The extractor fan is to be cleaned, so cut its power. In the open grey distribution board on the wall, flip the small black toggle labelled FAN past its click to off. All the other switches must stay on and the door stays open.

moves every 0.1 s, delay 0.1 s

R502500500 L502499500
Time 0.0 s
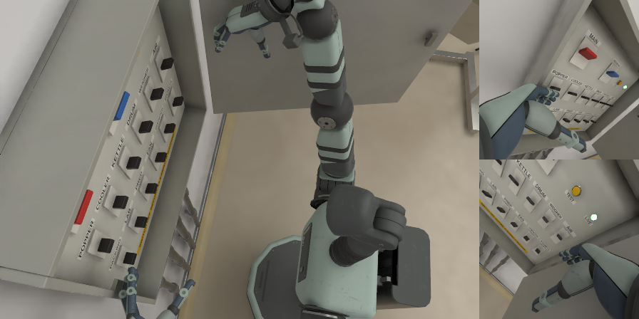C567 R501646373499600500402499519081t513490603i518589604m503590605r489590602e551669354 L468656264519517597598494482081t513510603i518411604m503411605r489410602e517698181

Lt506497501i500497499m500499500
Lt531478501i501492497m500492499r500497499
Lt549452489i503479488m500481496r499489496
L501500501t544430472i504473481m500470487r497477487
Lt512423460i504476481m500470483r496474483
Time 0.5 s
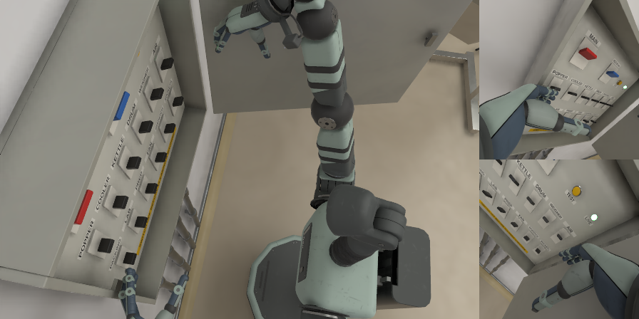C567 R501646373500600500402500519081t513490603i518589604m503590605r489590602e551669354 L468655263519516597598494482078t540493604i519404601m503403605r489407601e518698181

Lt491444467i502485486m501480488
R499500501 Lt483468480i501497497m501486490r499496497
Lt489489494i499503503r499497498
Lt494504504i494523518m502512505r500506504
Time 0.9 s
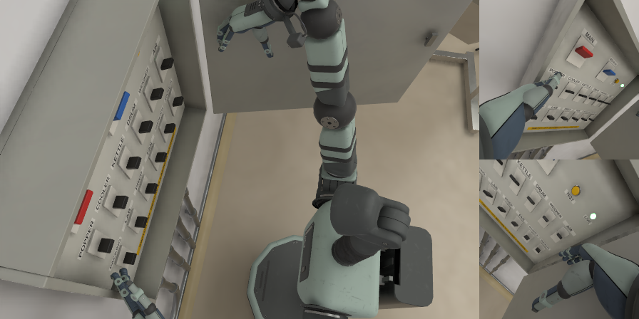C567 R503646374499600500402499519081t513490603i518589604m503590605r489590602e550669354 L470655265520517597598494481024t555418565i522380583m501383597r486387590e517698181

L493501497t492518510i492550524m502554503r501539511
Lt484530510i493568518m503575476r504571491
Lt475538501i497555507m502562462r505570463
Lt476531496m502530464r505542457
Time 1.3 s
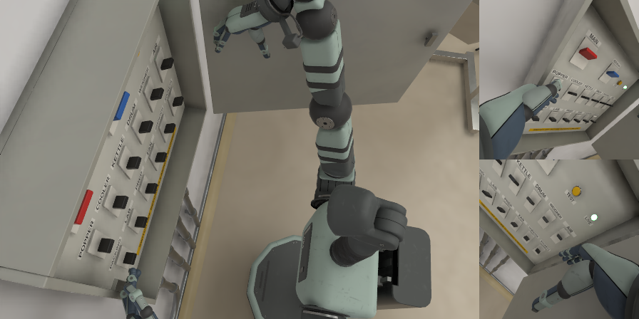C567 R501646373500600500402500519081t513490603i518589604m503590605r489590602e550670354 L467656263519516597598493482000t543430573i514423607m503434602r487425601e517698181

Lt483521494
Lt491510497i500503499m500502494
Lt497503498i500503499m500501495r500500495
L501502505499499502500t498502499i501505499m500500496
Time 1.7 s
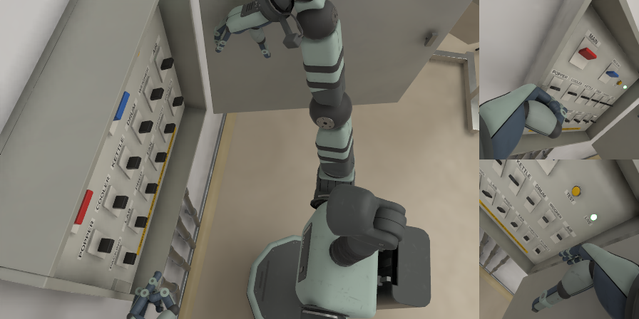C567 R502646373499600500402499519081t513490603i518589604m503590605r489590602e550670354 L468655264519516597598494482000t520460569i514455606m505463566r492467559e518698181

L503505513496498504500
L506507522493496506500
L508509530492494508500
L509511536490494510500
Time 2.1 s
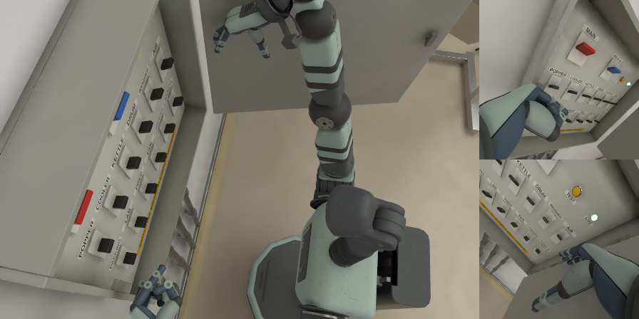C567 R501646373500600500402500519081t513490603i518589604m503590605r489590602e550670354 L468658268515523596599498485000t518462568i515459605m505463562r492466555e518697182

L508514539488493511500
L507515541488492512500
L506515541488492512500e497480526
L505515541488492511500e494480531
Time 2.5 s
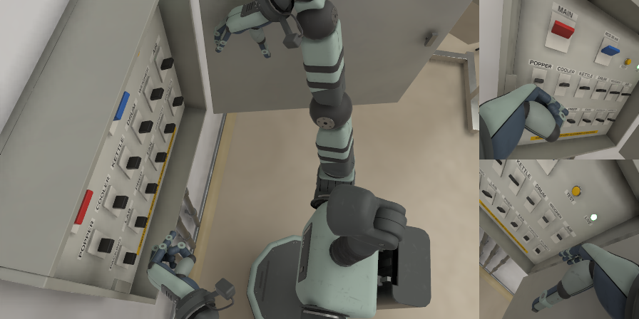C567 R502646373500600500402500519081t513490603i518589604m503590605r489590602e550670354 L470664285500540592599512495000t518462568i515459605m505463562r492466555e519689189

L505516541488492511500e498478535
L504515541488493512500
L502515541488493512500
L500516541488492512500
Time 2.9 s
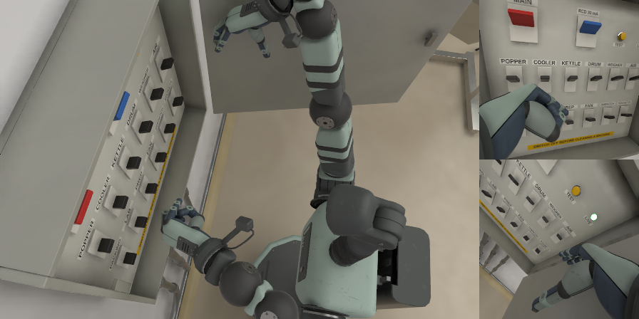C567 R501646374500600500402500519081t513490603i518589604m503590605r489590602e550669354 L470672302482555582596529502000t518462568i515459605m505463562r492466555e518679204

L498516541489492512500e500486551
Re501500499 L494516540489492512500e499490554
L490516539488492511500e504492554
Re502499499 L489514535489493511500
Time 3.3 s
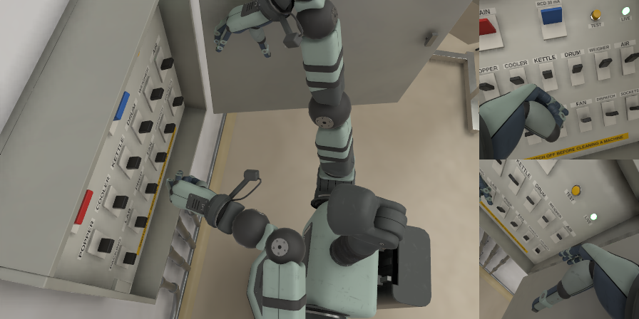C567 R501646374500600500402500519081t513490603i518589604m503590605r489590602e550670354 L468679320462564567589546506000t518462568i515459605m505463562r492466555e519672226

L489512528491494510500
L489509520493495507500
L490506513495496505500
L494503506497498503500
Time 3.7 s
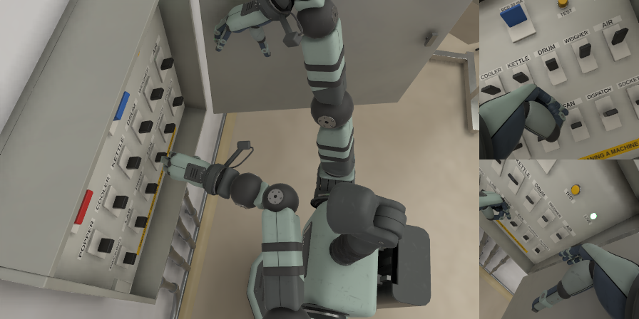C567 R502646374500600500402500519081t513490603i518589604m503590605r489590602e551669354 L462685333448567553581559506000t518462568i515459605m505463562r492466555e521672245

L498501501
L501500498500500501500
L502499498
hold
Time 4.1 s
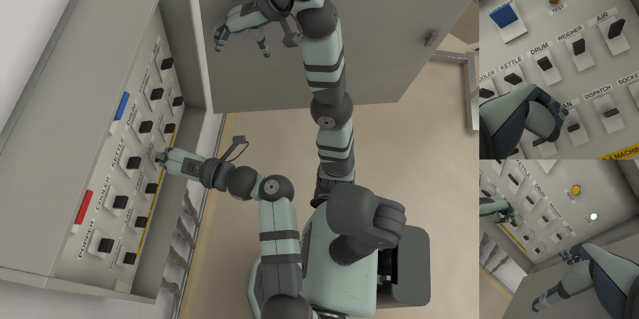C567 R501646374500600500402500519081t513490603i518589604m503590605r489590602e551669354 L460686335445567550579561506000t518462568i515459605m505463562r492466555e522672249

hold
hold
L502499498
L502499497
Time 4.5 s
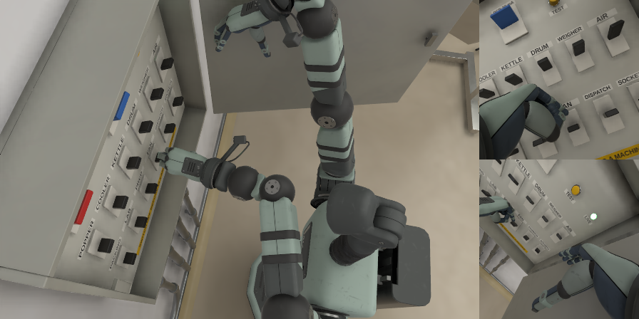C567 R502646374500600500402500519081t513490603i518589604m503590605r489590602e551669354 L460686335445567550579561506000t518462568i515459605m505463562r492466555e522672249

hold
hold
hold
L495504499
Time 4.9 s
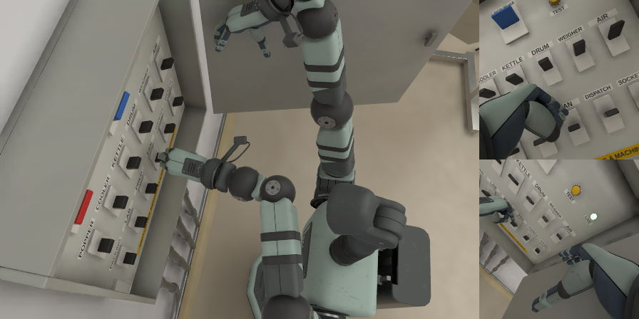C567 R502646374500600500402500519081t513490603i518589604m503590605r489590602e551669354 L460686335445567550579561506000t518462568i515459605m505463562r492466555e522672248

L489509500
L487511500
L489511500
L495512500
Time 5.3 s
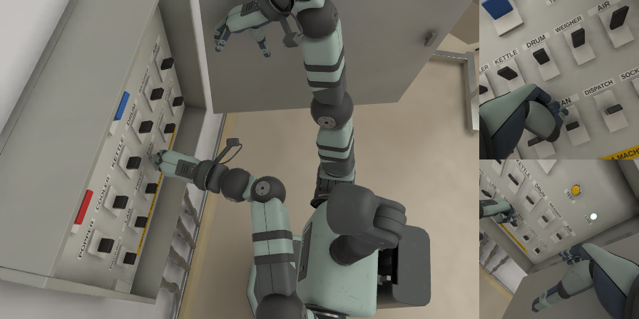C567 R501646374500600500402500519081t513490603i518589604m503590605r489590602e550669354 L455690335445567550579561506000t518462568i515459605m505463562r492466555e519673249

L499514499
L502514498
L504515497
L506517497
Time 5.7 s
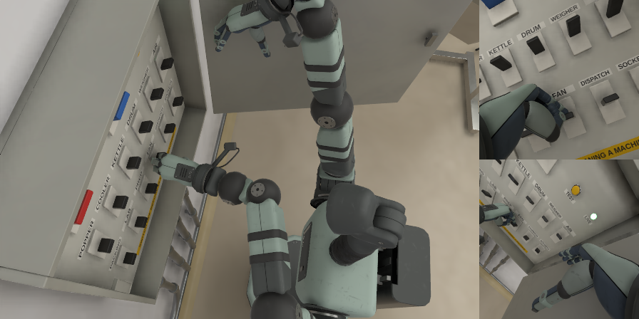C567 R502646374500600500402500519081t513490603i518589604m503590605r489590602e551669354 L455695335444566551578562506000t518462568i515456606m505463562r492466555e517674249

L505519498i500506498
L504521498i500510497
L504518498i500509497
L507515497
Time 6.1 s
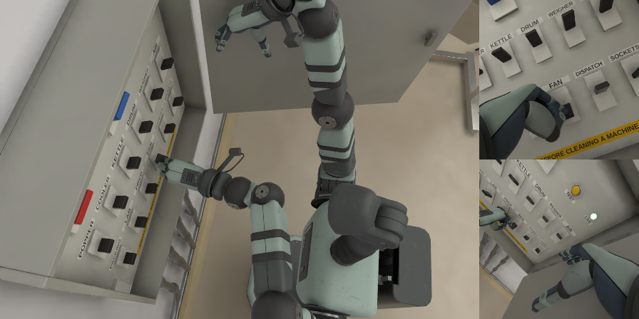C567 R502646374500600500402500519081t513490603i518589604m503590605r489590602e550669354 L457701335444565551578562506000t518462568i514456606m505463562r492466555e517675249

L506516497
L502511499i500504499
Li500499500
Li500498501
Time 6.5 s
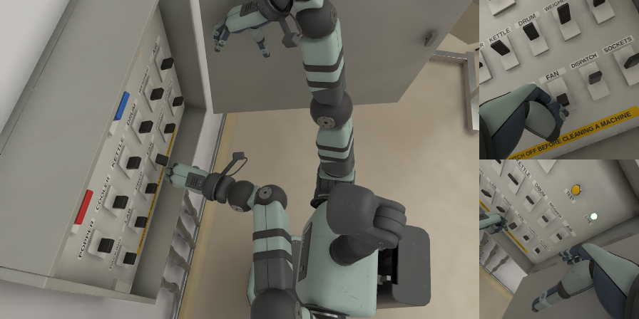C567 R501646374500600500402500519081t513490603i518589604m503590605r489590602e550669354 L459706335445567550579561506000t518462568i515461604m505463562r492466555e517675250

hold
hold
hold
L509499497
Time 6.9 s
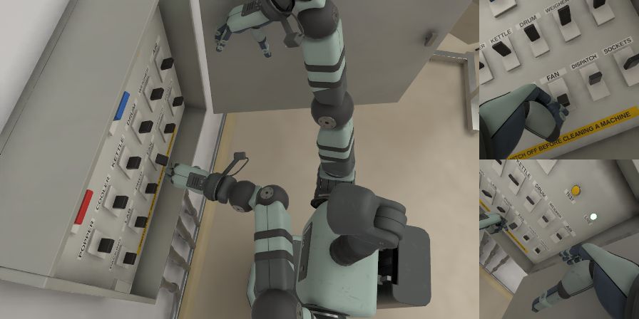C567 R502646374499600500402499519081t513490603i518589604m503590605r489590602e551669354 L460705334445567550579561506000t518463568i515460605m505463562r492466555e517674250

L520497493
L531492481
L536487469e514490475
L538484464e522488469
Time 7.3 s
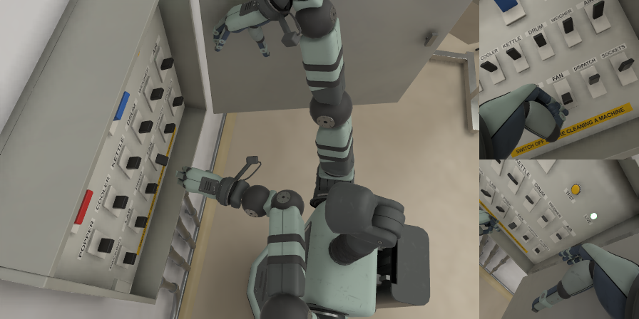C567 R501646374500600500402500519081t513490603i518589604m503590605r489590602e551669354 L469703330445566550579561506000t518463568i515460605m505463562r492466555e521672247

L535484465e530488468
L528488472e525493473
Re499501501 L521492480
L510496490
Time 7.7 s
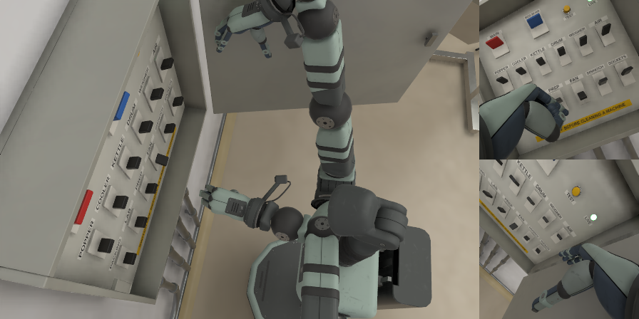C567 R502646373499600500402499519081t513490603i518589604m503590605r489590602e549670354 L483697316445566550579562506000t518463568i515460605m505463562r492466555e532667234

L504498497
hold
hold
hold
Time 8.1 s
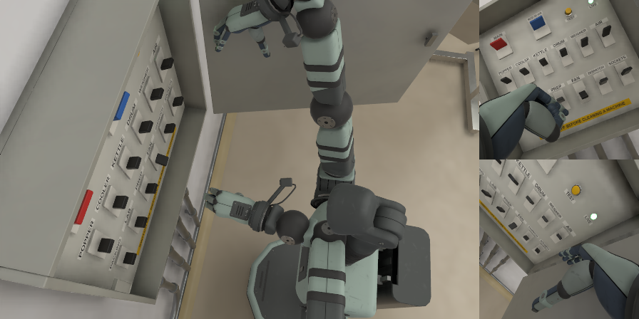C567 R501646374500600500402500519081t513490603i518589604m503590605r489590602e550669354 L485697315445567550579561506000t518463568i515460605m505463562r492466555e534667231

hold
hold
hold
hold
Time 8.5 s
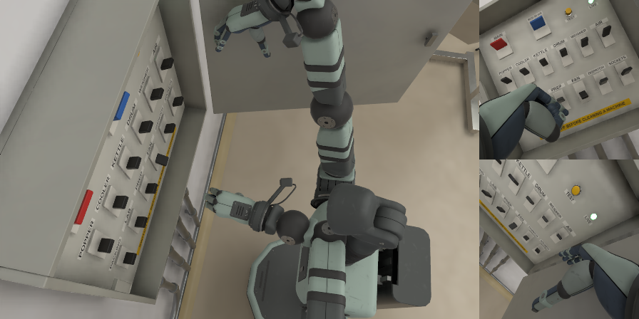C567 R502646374500600500402500519081t513490603i518589604m503590605r489590602e550669354 L485697315445567550579561506000t518463568i515460605m505463562r492466555e534667231

hold
hold
hold
hold
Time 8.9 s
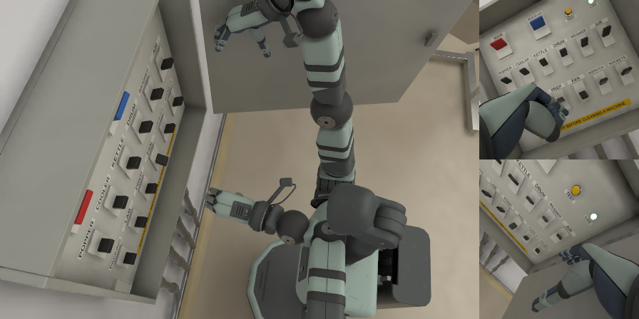C567 R501646374500600500402500519081t513490603i518589604m503590605r489590602e550669354 L485697315445567550579561506000t518463568i515460605m505463562r492466555e534667231

done
